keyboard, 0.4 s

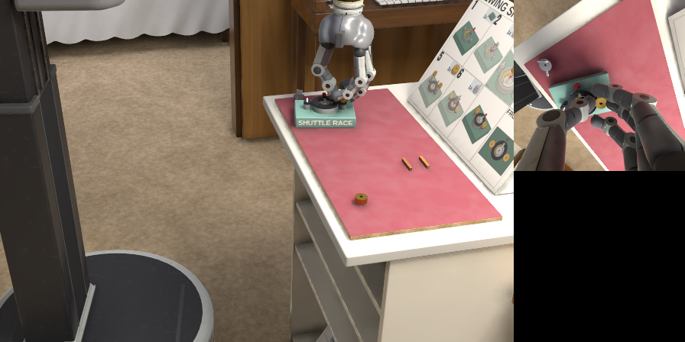R 181 640 1414, 0 100 0, 95 0 -33, 17, tips 0 -19 177, 30 -4 167, 0 22 178, -30 -4 167. Base. Camera 717, 0 51 86, 100 1 0

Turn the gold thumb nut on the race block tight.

> e2 x15
